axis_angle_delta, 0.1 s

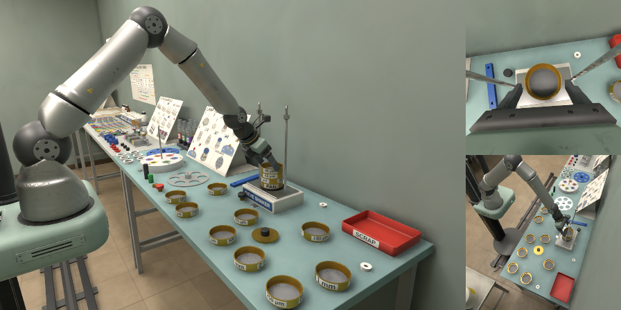R 698 1 146, 58 -3 -82, -6 -100 0, 88. Base. Camera 44 -810 500, 51 81 -29, 84 -54 -3

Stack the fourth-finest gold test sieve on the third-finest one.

position: -3.8 0.8 1.3; rotation: 0.00 0.00 1.00 1.0
